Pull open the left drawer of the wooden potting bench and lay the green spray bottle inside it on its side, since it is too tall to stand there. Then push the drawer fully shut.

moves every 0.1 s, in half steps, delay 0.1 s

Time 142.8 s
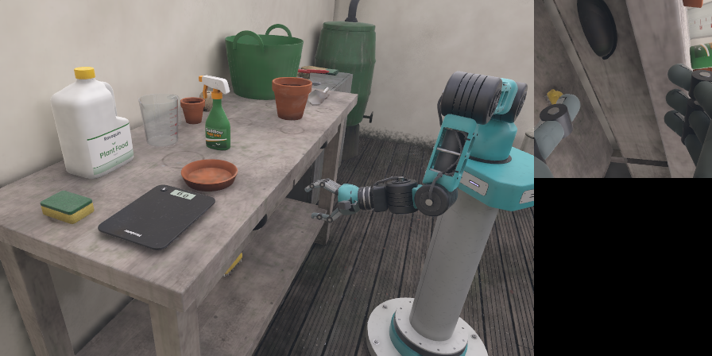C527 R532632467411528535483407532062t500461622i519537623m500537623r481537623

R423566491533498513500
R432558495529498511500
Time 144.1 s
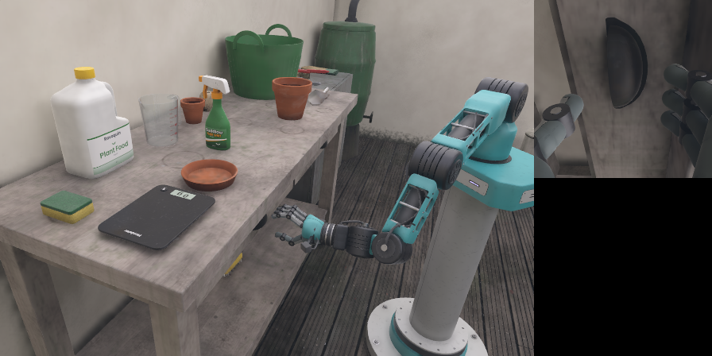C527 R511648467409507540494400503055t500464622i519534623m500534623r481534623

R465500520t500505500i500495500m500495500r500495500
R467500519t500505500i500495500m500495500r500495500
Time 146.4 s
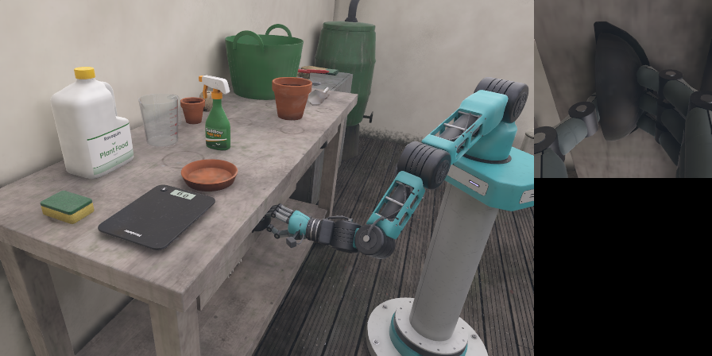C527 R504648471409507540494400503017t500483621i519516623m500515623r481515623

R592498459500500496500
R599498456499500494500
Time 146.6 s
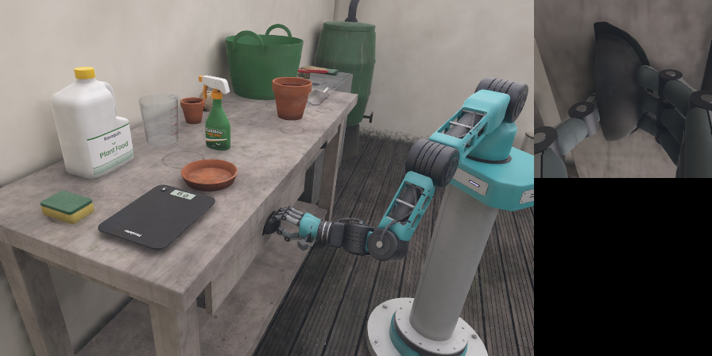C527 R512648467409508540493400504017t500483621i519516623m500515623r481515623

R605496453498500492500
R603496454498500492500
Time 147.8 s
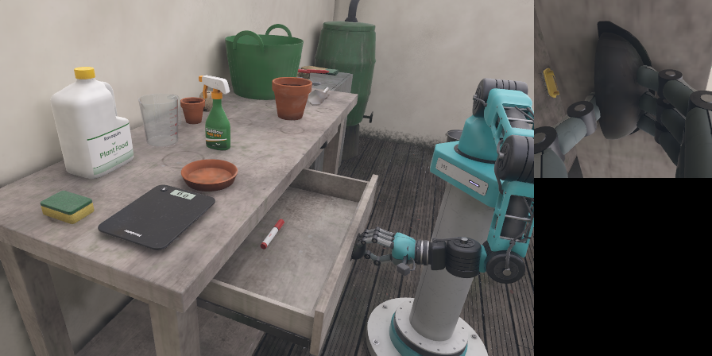C527 R567648444410519538482402508019t500481622i519515623m500515623r481514623

R528496488
R518496492
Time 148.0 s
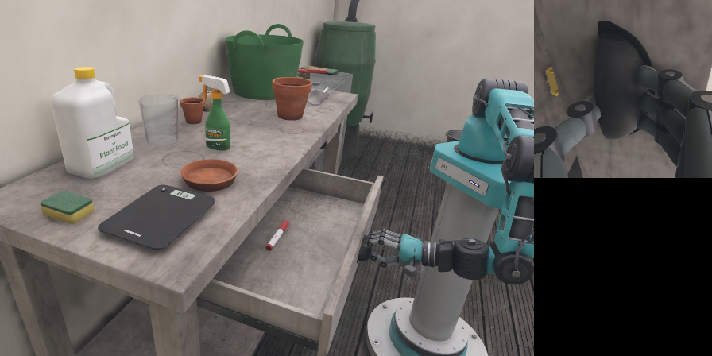C527 R569648443410519538482402508019t500481622i519515623m500515623r481514623

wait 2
R513496495t500515494i500493497m500493497r500493497
R511496496t500499500i500499500m500499500r500499500
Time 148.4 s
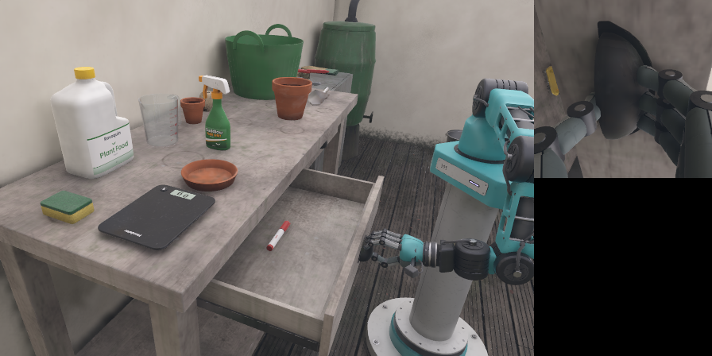C527 R569648442410519539482402508019t500481622i519515623m500515623r481514623

R507498496i500501500m500501500r500501500
R503498498
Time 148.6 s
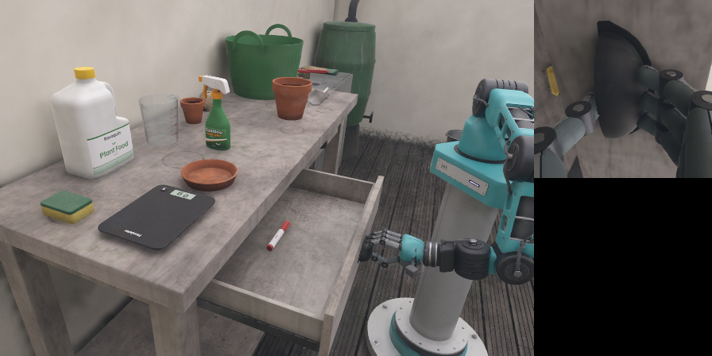C527 R570648442410520539482402508022t500479623i519516624m500516623r481515624

R500500500t500501500i500501500m500501500r500501500
R500500500499500498500t500500499
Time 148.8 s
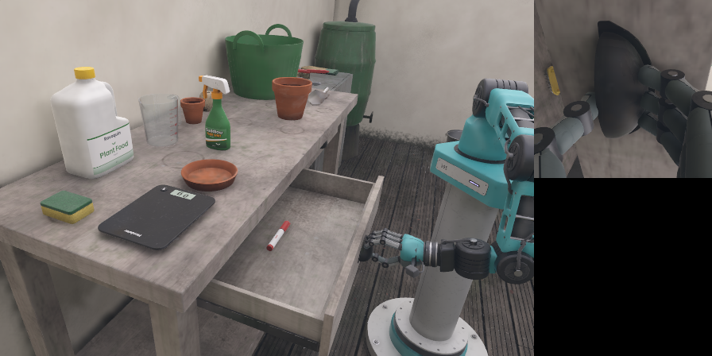C527 R570648442410520538482402508024t500478623i519517624m500517624r481516624

R500500500t500496499i500505499m500505499r500505499
Rt500492499i500509499m500509499r500510499
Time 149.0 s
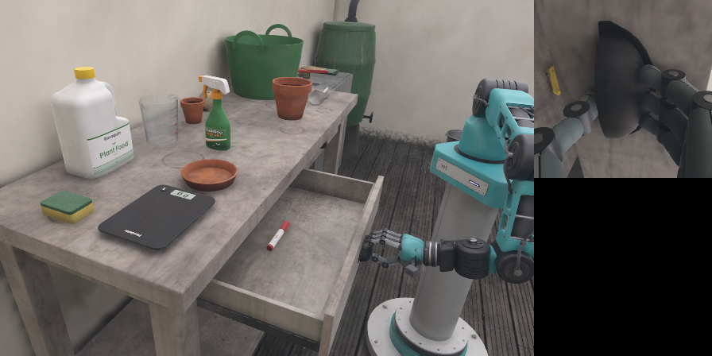C527 R570648442410521538481402508025t500478622i519518624m500517624r481517624

Rt500488499i500511500m500511500r500512500
Rt500489500i500512500m500512500r500512500
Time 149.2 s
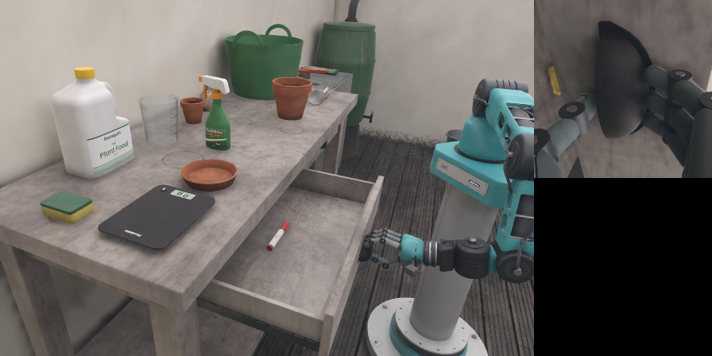C527 R570648442410521538481402508034t500474622i519523623m500523623r481522623

Rt500489500i500511500m500512500r500512500
Rt500489500i500512500m500512500r500512500
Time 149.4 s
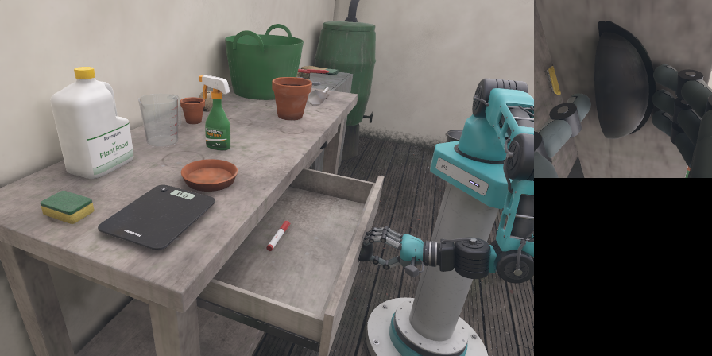C527 R570648442410521538481402508047t500467622i519530623m500529623r481529623

Rt500488500i500512500m500512500r500512500
Rt500488500i500513500m500514500r500516500
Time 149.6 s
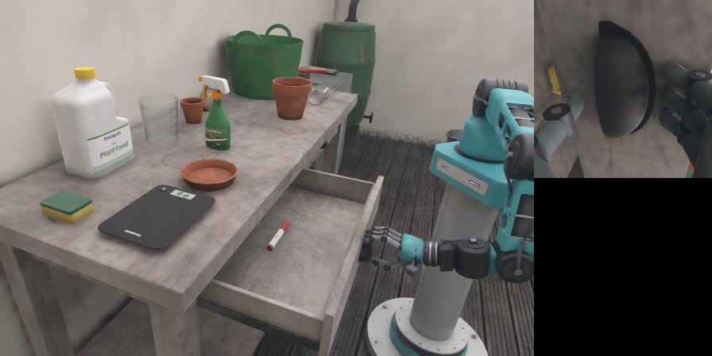C527 R570648442410521538481402508059t500462622i519536623m500536623r481535623

R503498498t500487500i500516499m500517499r500519499
R511494496t500490500i500516499m500518499r500520498
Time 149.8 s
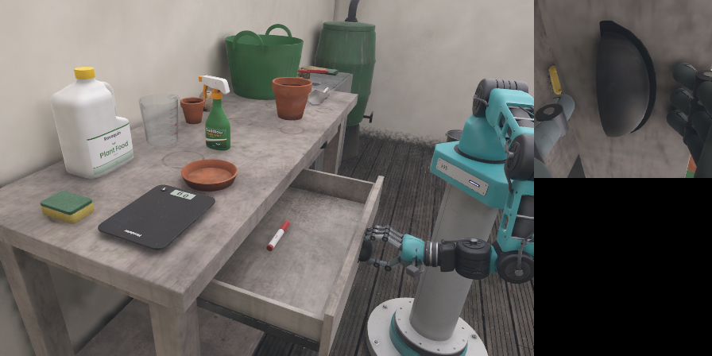C527 R570648442410521538481402508073t500455622i519543624m500543623r481542623

R525484490501498497500i500508499m500509499
R535472484503494494500i500501500m500501500r500501500
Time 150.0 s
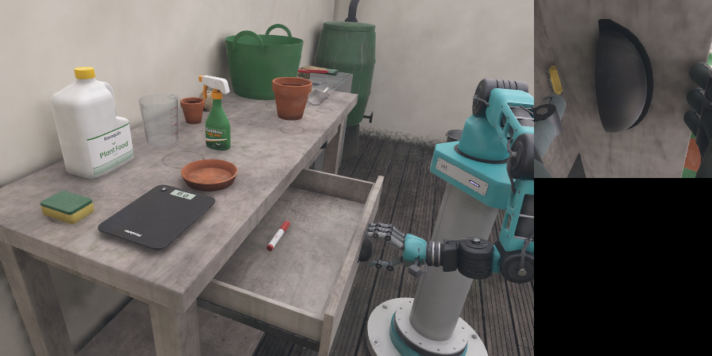C527 R572647442410521538481402508090t500449622i519553623m500554623r481555622

R535454484505486488500i500498500m500497500r500495501
R528436488506478483500
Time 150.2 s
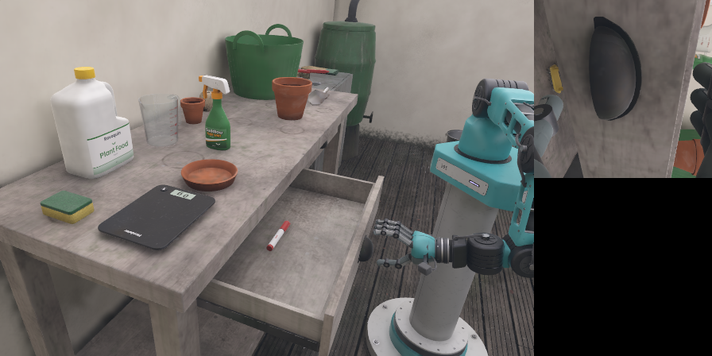C527 R576644440409523535477403506091t500448622i519553623m500554623r481556622

R514418496508470477500m500498501
R496406505510466473500
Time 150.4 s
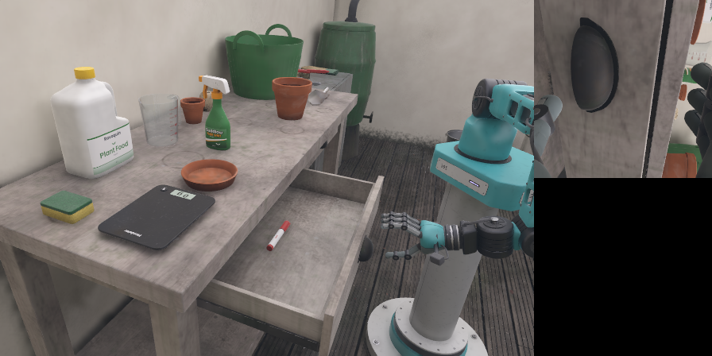C527 R579636438408529527470405501091t500447622i519552623m500553623r481553623

R480404516512464470500m500499500
R468408525515464470500
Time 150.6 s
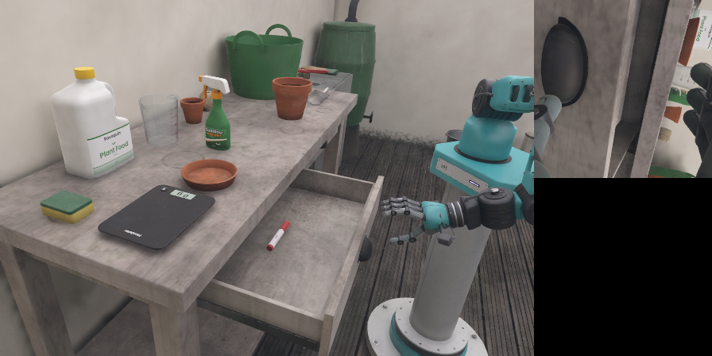C527 R577625439409538516461408492091t500447622i519552623m500552623r481552623

R457418537517468474500
R445426545520472475500t500501500
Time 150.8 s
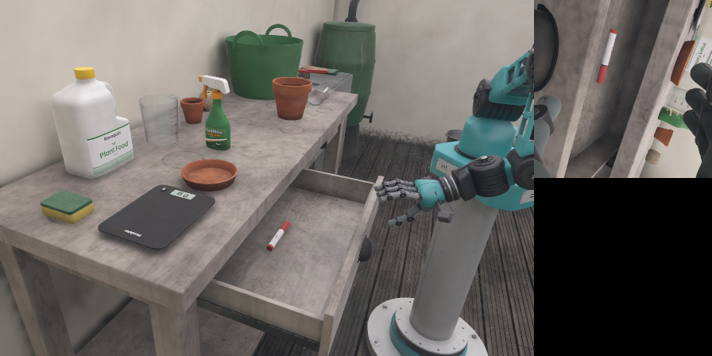C527 R573615442412547506453414481090t500446622i519552623m500551623r481552623

R438438552522476478500
R433450560524478482500
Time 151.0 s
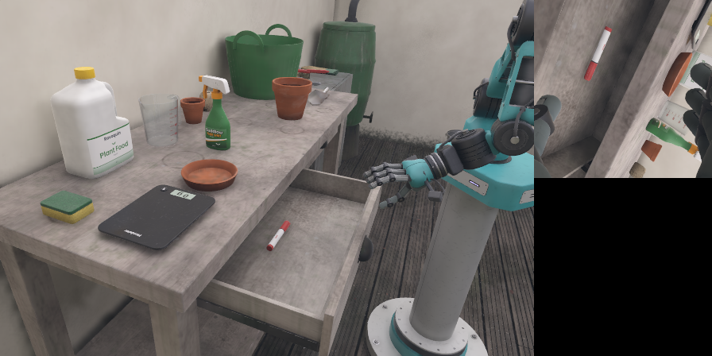C527 R567608448416555501448421469090t500447622i519552623m500551623r481552623

R429460564526482485500
R425466566525484488500
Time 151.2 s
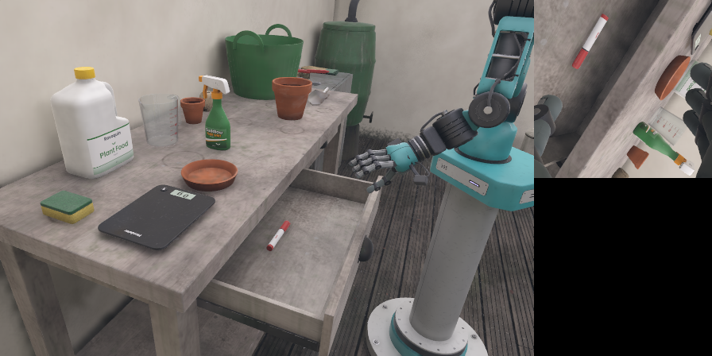C527 R559603454420560500446427458089t500447622i519552623m500551623r481552623

R425472566526486489500
R425476566526488492500
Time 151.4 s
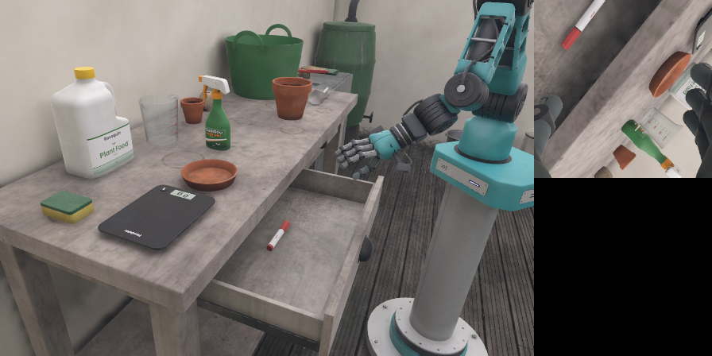C527 R551599462422563501446434448089t500447622i519552623m500551623r481552623

R424482569526490492500
R425484571527492494500
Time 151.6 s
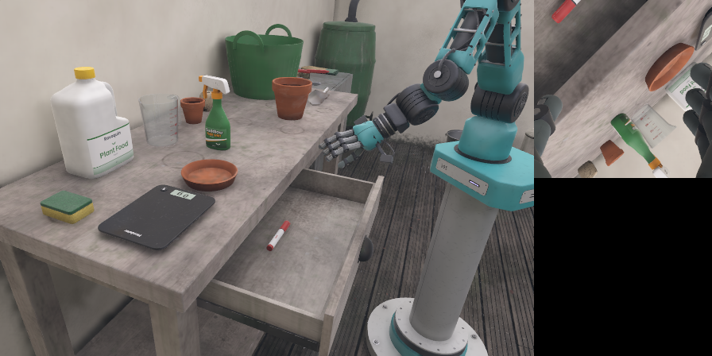C527 R543597469424565504446441440089t500447622i519552623m500551623r481552623

R424486569525492495500
R424490569525492495500
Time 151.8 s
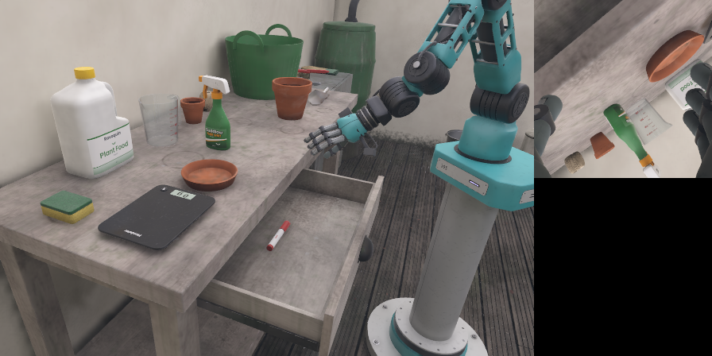C527 R534595477425566509447449432089t500447622i519552623m500551623r481552623

R424492572526494497500
R425492571526494497500
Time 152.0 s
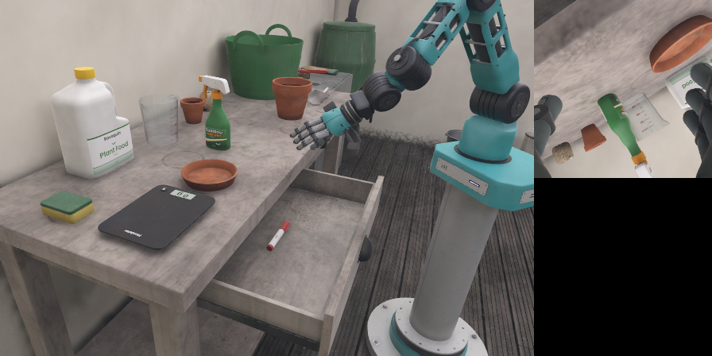C527 R526594485426566513448456426089t500447622i519552623m500551623r481552623

R425492571526492497500
R424492569524492498500
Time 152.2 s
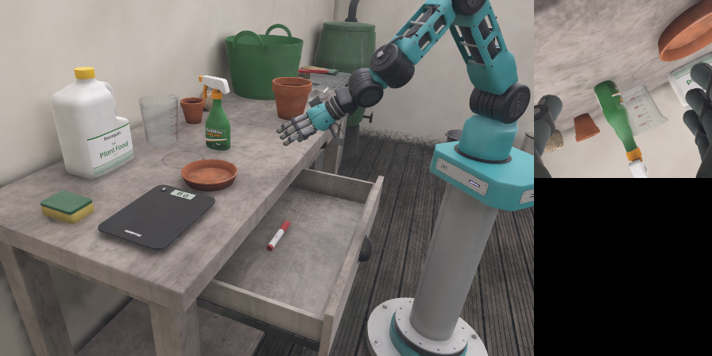C527 R517593493427566517449465421089t500447622i519552623m500551623r481552623

R424492569524494498500
R425492571526494497500
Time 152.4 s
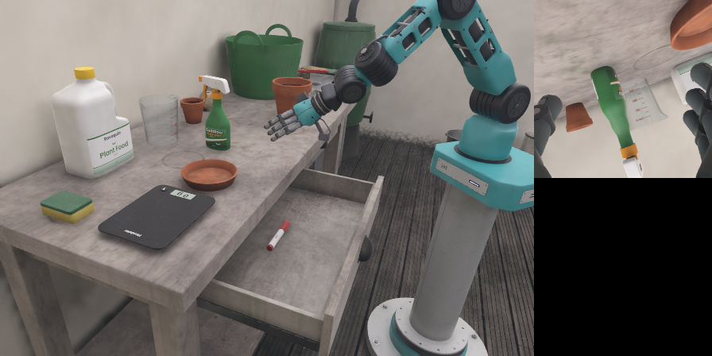C527 R509592501427565521452473417089t500447622i519552623m500551623r481552623

R425492571526494497500
R424492569524494498500
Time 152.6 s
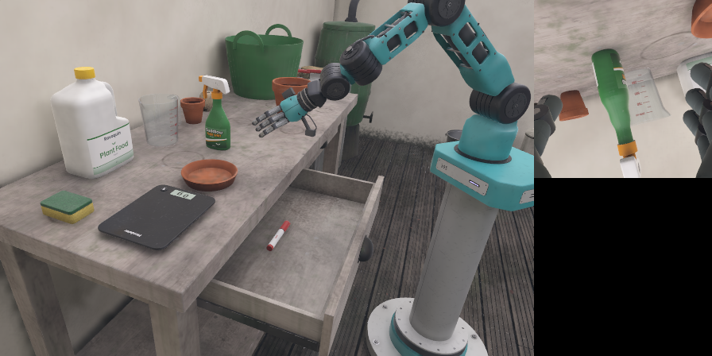C527 R500591509427564526453482414089t500447622i519552623m500551623r481552623

R430492563522494499500
R441494557521494500500
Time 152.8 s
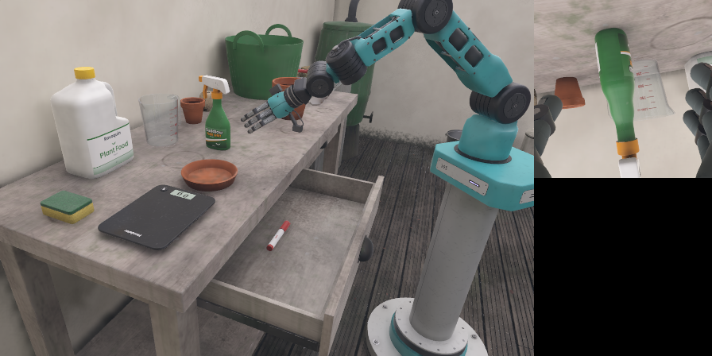C527 R492590517427562530455490411089t500447622i519552623m500551623r481552623

R457496541514496501500
R473496525509498499500
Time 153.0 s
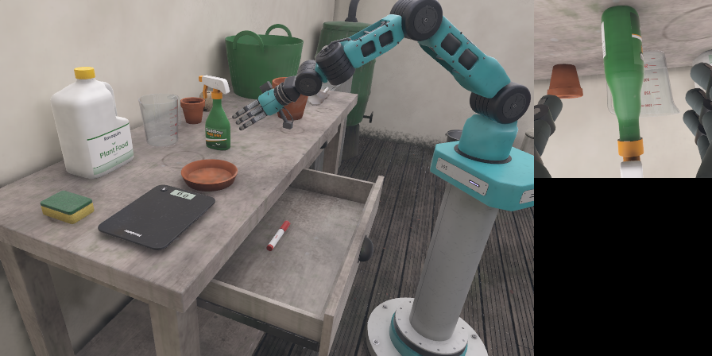C527 R486590523427560533457497410089t500447622i519552623m500551623r481552623

R486498512
hold
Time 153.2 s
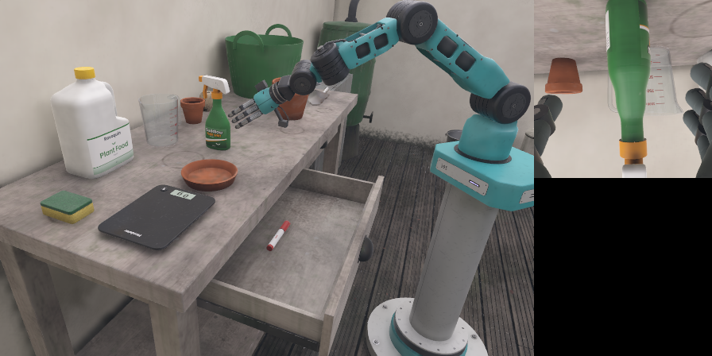C527 R484589525427559534457500410089t500447622i519552623m500551623r481552623

R500500500
hold
R500500500i500498500m500499500r500499500
R496504500t500503499i500495500m500495500r500495500
